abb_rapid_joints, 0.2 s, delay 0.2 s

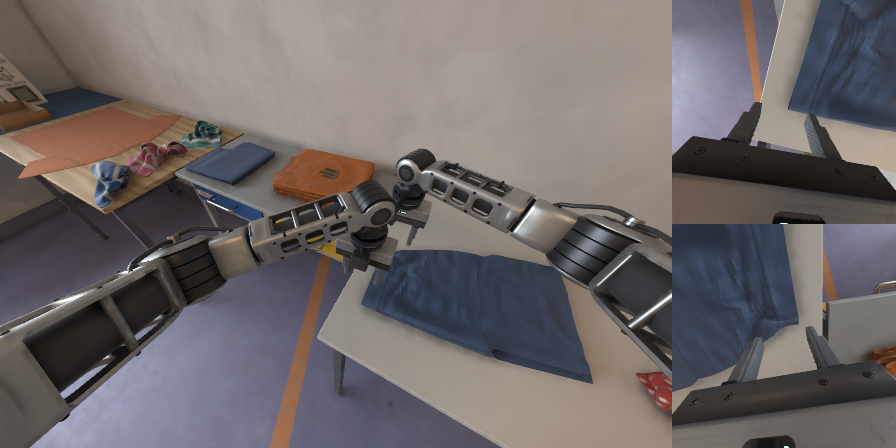R joints 63 26 -71 72 66 -89 -114, 524 -159 892, -1 0 -100, 40 91 0, 58. L joints 57 1 -73 81 54 -99 48, 406 -59 898, 0 0 -100, -40 -92 0, 60. Torso joints 480. Base. Head 0 46. Camera 121 0 1354, 70 0 -72, 0 -100 0
T_ROB_R: MoveAbsJ [63.5,26.5,-71.1,71.9,65.9,-88.6,-114.3], vmax, fine, tool0;
T_ROB_R: g_MoveTo 58.5;
T_ROB_L: MoveAbsJ [56.6,1.0,-72.5,81.0,53.9,-98.8,48.3], vmax, fine, tool0;
T_ROB_L: g_MoveTo 59.8;
Set_torso [479.8];
Set_base [0.0,0.0,0.0];
Set_head [0.1,45.9];

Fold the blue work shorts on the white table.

T_ROB_R: MoveAbsJ [62.1,22.2,-72.1,66.7,64.1,-85.6,-114.7], vmax, fine, tool0;
T_ROB_L: MoveAbsJ [53.6,-0.6,-75.0,79.0,51.2,-95.5,48.8], vmax, fine, tool0;
Set_base [0.0,-0.1,0.0];
